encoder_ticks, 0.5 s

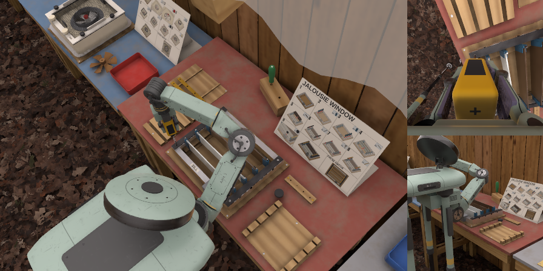R joints -5 120 -67 99 -56 106 44, 409 378 211, 0 -1 -100, 95 -32 0, 41. Torso joints 585. Base. Camera 97 -486 1520, 25 47 -85, 77 -63 -12
1992,3409,1291,3178,1414,3249,2547,41,585,0,0,2048

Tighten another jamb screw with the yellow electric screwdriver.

1995,3404,1287,3187,1408,3241,2548,32,584,0,0,2048
